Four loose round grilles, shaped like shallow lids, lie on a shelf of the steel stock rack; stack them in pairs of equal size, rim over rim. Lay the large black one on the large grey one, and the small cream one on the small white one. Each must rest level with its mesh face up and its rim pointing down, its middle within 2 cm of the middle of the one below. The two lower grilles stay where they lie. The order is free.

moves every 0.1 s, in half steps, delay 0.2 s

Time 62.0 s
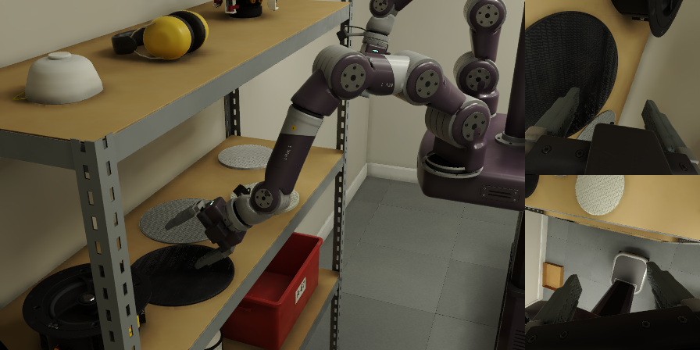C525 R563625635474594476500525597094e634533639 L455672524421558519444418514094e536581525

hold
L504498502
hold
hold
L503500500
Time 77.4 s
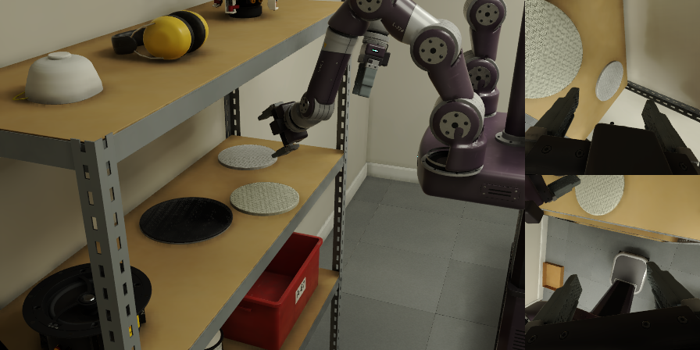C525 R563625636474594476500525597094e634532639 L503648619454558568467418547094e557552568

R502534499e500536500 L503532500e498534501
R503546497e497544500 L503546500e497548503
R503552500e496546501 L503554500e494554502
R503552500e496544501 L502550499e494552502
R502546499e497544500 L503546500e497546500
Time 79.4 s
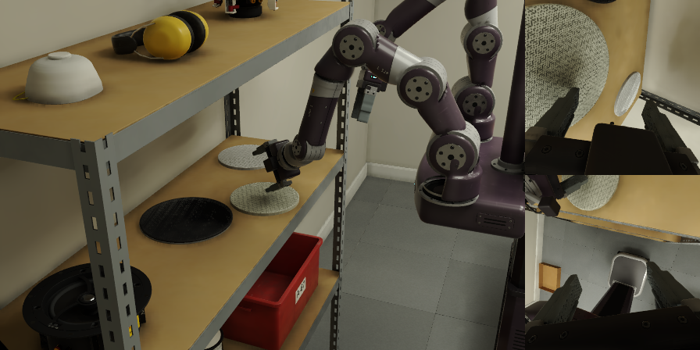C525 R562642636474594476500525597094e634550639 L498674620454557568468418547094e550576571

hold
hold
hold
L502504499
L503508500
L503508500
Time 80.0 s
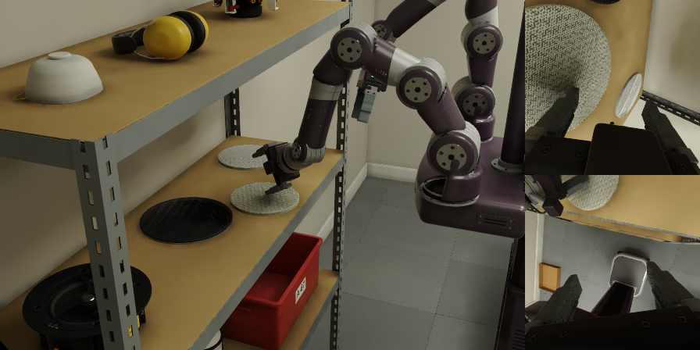C525 R563642636474594476500525597094e634550639 L498675620453557567468418547094e548578572

L504506499
L503504497
L502502499
L506502498
L512500495
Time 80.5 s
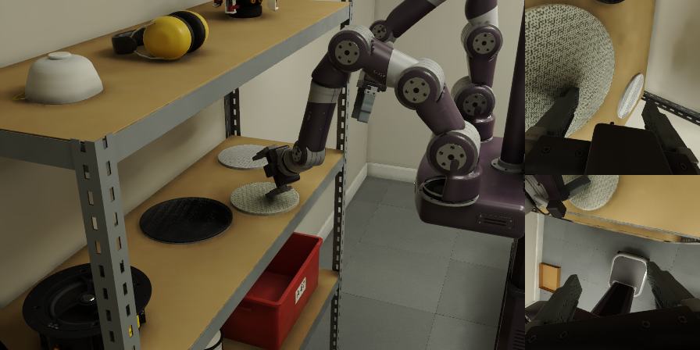C525 R563642636474594476500525597094e634550639 L498677620453557567468418547094e547580572

L522502491
L532502488
L539502484
L541502483
L539502484
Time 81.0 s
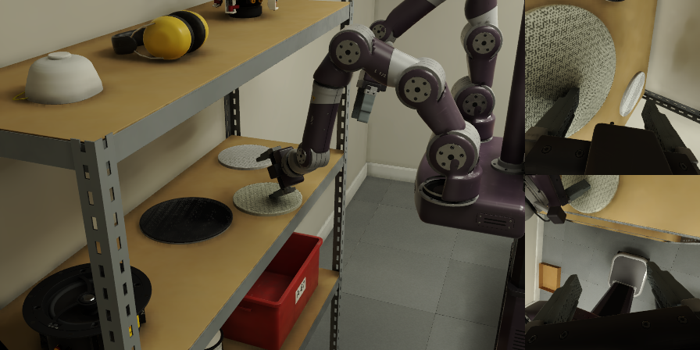C525 R563642636474594476500525597094e634550639 L501678619453557568468418547093e548579572

L539502484
L535504485
L529502488
L519502491
hold
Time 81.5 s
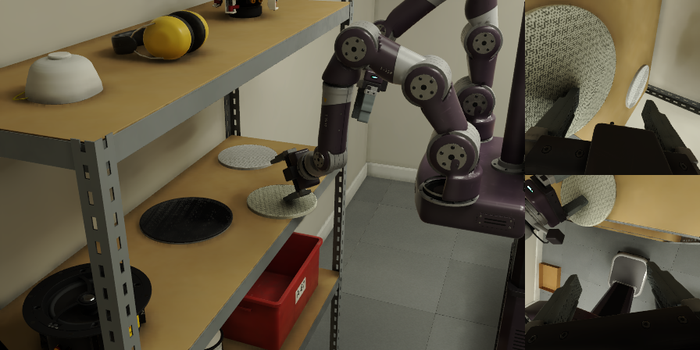C525 R563642636474594476500525597094e634550639 L511678615453557568468418547093e551577570

L506502498
hold
hold
L504490499
L506480495502500499500
L517480471507500502500
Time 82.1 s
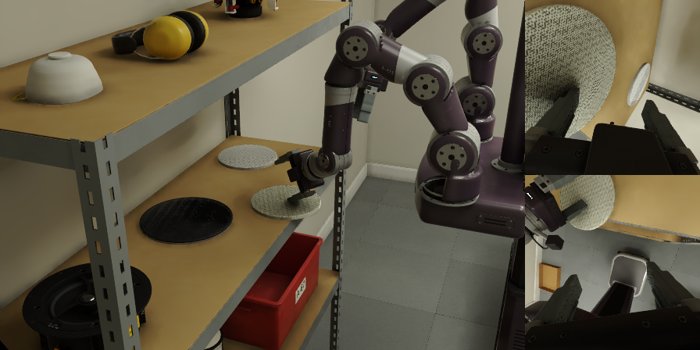C525 R563642636474594476500525597094e634550639 L513678614453557568468418547093e552576570

L533488444512500508500
L546494422518500511500
L550496411520500514496
L550502414523500514500
L546510422524500516483
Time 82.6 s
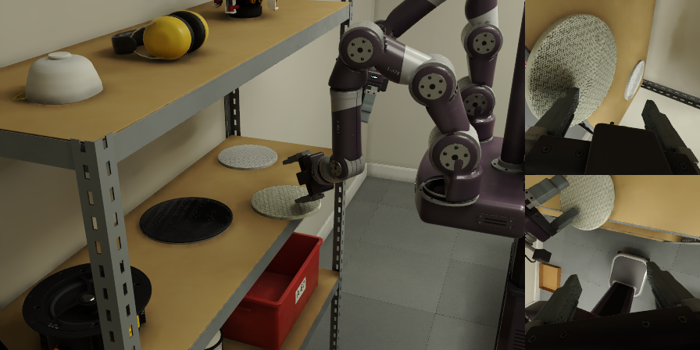C525 R563642636474593476500525597094e634550639 L520674602450548572473412539094e548579556

L533528447529500517500
L520546472531500520486
L514558485533498522500
L512558489530498522493
L511548491523498517500
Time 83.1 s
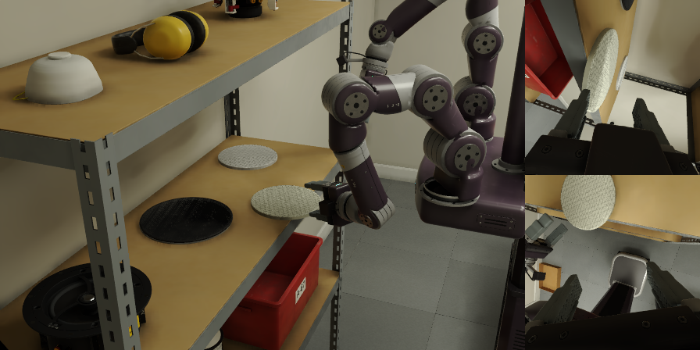C525 R563642635474593476500525597094e634550639 L528680588446524580486403519063e540601535

L510534494516500512500
L507516496508500506500
hold
hold
hold
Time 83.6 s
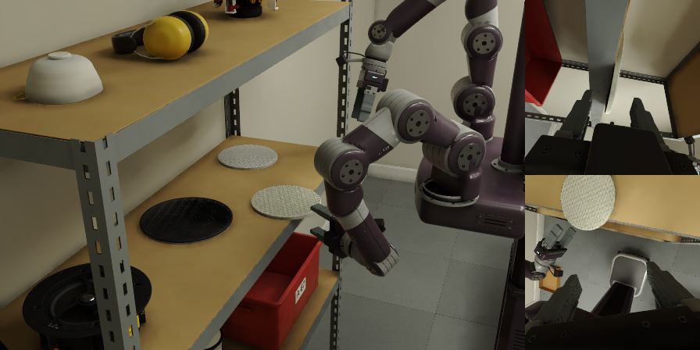C525 R563642635474594476500525597094e634550639 L530690586443500582500400500056e538628528

hold
L501500502
hold
hold
L501498502
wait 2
L492498512501500502491
L484496524501500502478
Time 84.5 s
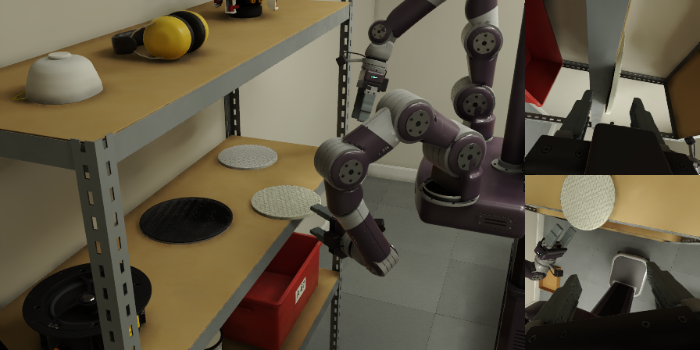C525 R563642635474594476500525597094e634550639 L530691586443501582499400500056e538628528

L481496530
L481496530500500500492
L484496527
L487496522
L495498512
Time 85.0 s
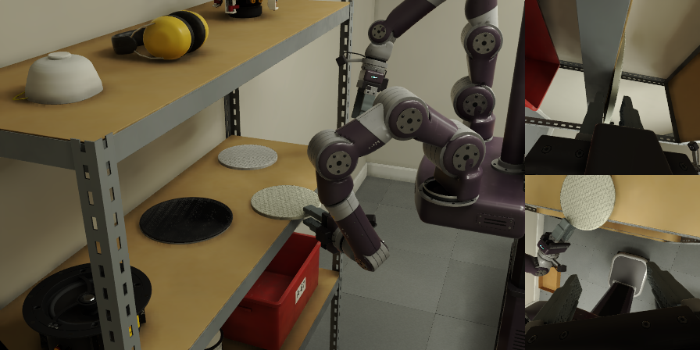C525 R563642636474594476500525597094e634550639 L525690592444500583500400500026e534627538

hold
L503498500
L502498499501500502474
hold
L501498502500500500500
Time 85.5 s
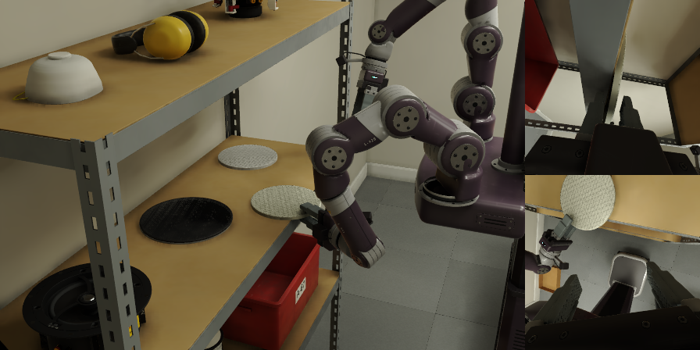C525 R563642636474594476500525597094e634550639 L524690594443500582500400500009e533627543

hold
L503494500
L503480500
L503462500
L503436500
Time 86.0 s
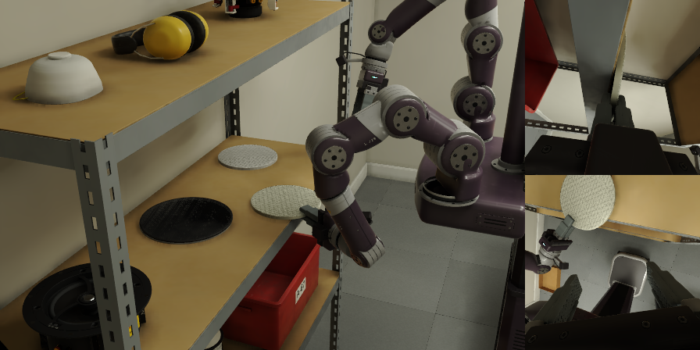C525 R563642636474594476500525597094e634550639 L524689594443500582500400500009e533626543

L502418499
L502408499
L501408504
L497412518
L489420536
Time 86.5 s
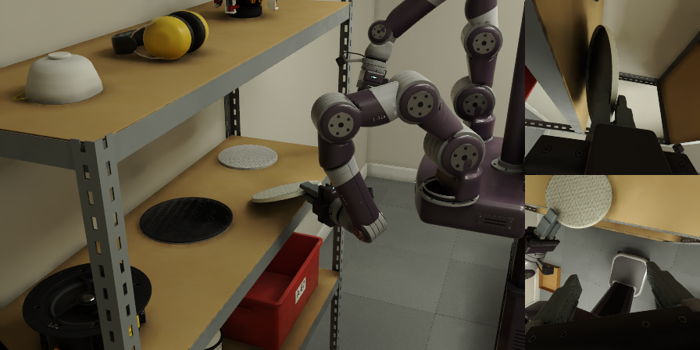C525 R563642635474594476500525597094e634550639 L523669594443501582499400500012e538603544

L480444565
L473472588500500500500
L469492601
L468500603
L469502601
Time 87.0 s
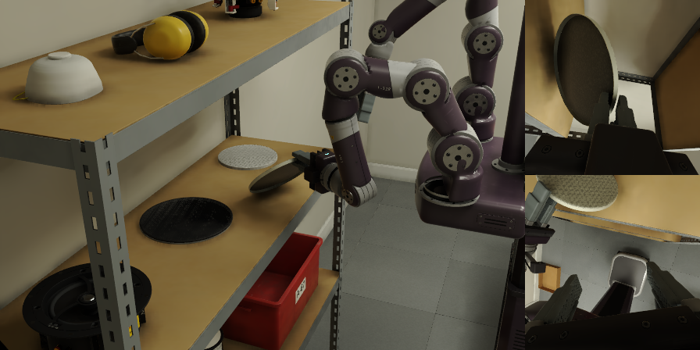C525 R563642636474594476500525597094e634550639 L517657612443501582499400500011e543589565

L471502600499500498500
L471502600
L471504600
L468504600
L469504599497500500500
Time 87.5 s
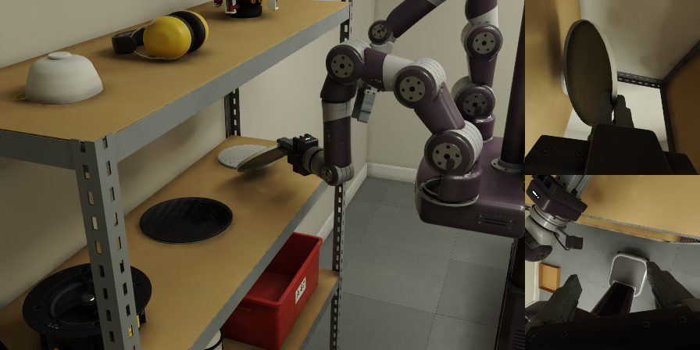C525 R563642636474594476500525597094e634550639 L509658636443501582499400501008e548589582

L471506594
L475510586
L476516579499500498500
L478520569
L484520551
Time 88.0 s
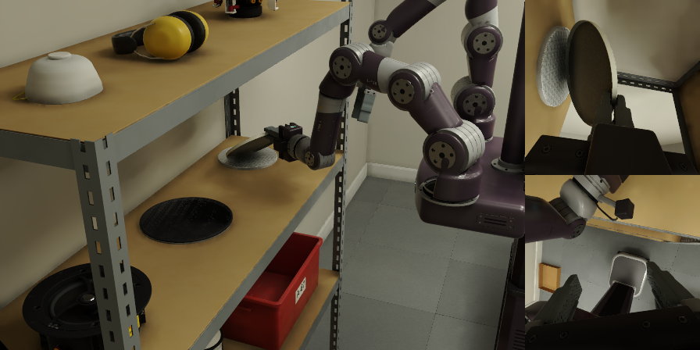C525 R563642636474594476500525597094e634550639 L501660661443501582499400501008e551594595

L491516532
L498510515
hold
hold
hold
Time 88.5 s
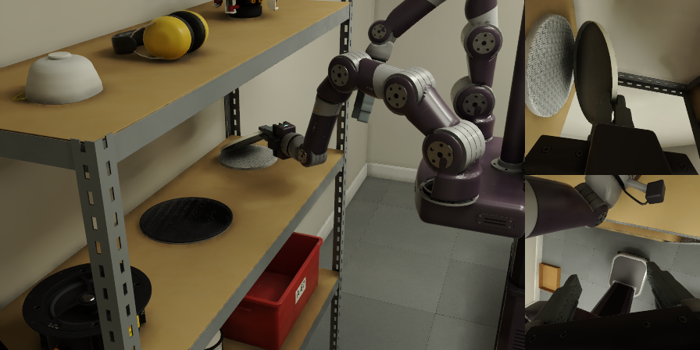C525 R563642636474594476500525597094e634550639 L498663671443502582499400502008e552600602

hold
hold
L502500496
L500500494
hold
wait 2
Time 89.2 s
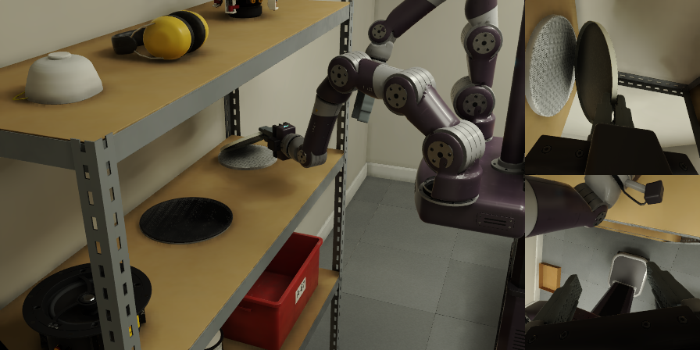C525 R563642636474594476500525597094e634550639 L498664671444503583498400502008e551600601

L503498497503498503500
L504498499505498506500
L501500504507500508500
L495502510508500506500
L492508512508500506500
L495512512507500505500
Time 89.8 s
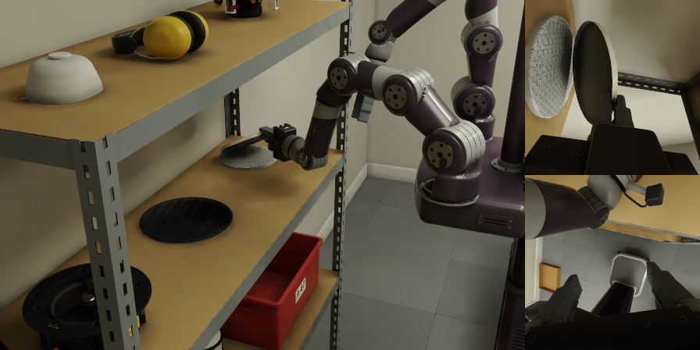C525 R563642636474594476500525597094e634550639 L498664671443498582501400499008e551603602

L498514507
L500514503
L500510500
hold
L502500499
